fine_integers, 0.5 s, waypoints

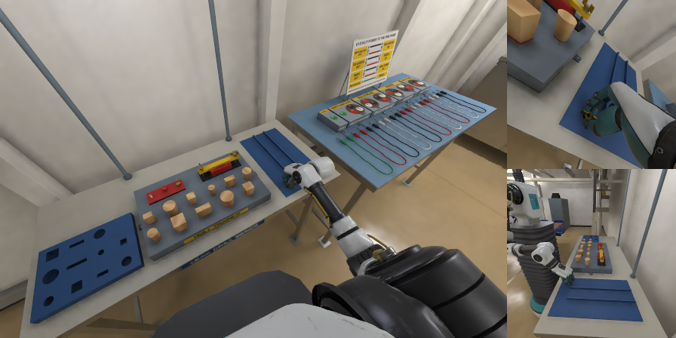R 467 -374 -7, 0 0 -100, 99 15 0, 12, tips 15 32 125, 24 58 126, 6 59 126, -10 40 66, -21 39 59. Base. Head -23 49. Camera 63 -35 672, 61 -25 -75, -39 -92 0
46707,-37450,-677,-20503,-23784,29,1171,1454,3169,12495,2404,5822,12589,638,5858,12557,-975,4017,6607,-2146,3903,5943,0,0,0,-3984,8503

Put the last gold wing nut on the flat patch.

49850,-35510,5249,-22866,-21544,2,0,1654,4569,12095,2304,5022,12389,559,5254,12233,-970,4010,6078,-2006,3906,5535,2,-10,-4,-3954,8508
